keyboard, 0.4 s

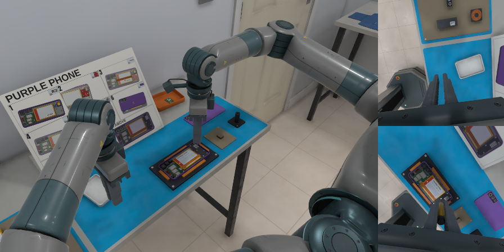R 28 617 654, 0 100 0, 4 0 100, 14. L -185 606 422, 0 100 0, -69 0 73, 13. Base. Camera 1545, 0 66 75, 100 0 0

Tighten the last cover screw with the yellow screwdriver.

R> f4 w1 e38 x14
